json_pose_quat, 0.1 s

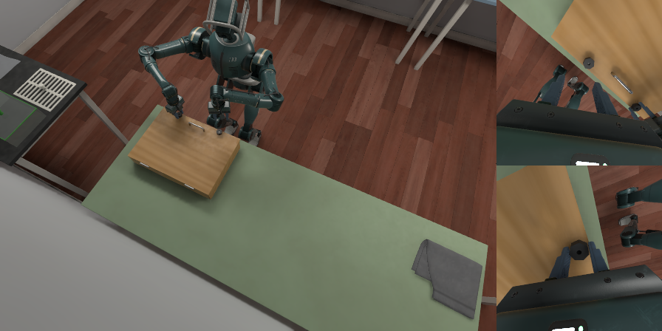R 468 -147 917, 0 0 -100, -99 11 0, 34. L 450 153 1044, -2 -1 -100, 47 -88 0, 53. Base. Camera 1111 656 2235, -36 -19 -91, -44 90 -1
{"right": {"position": [0.468, -0.147, 0.917], "rotation": [0.001, -0.668, 0.744, 0.000], "gripper": 0.034}, "left": {"position": [0.450, 0.153, 1.044], "rotation": [0.001, 0.970, 0.243, -0.008], "gripper": 0.053}, "base": [0.000, 0.000, 0.000]}

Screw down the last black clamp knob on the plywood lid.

{"right": {"gripper": 0.052}}
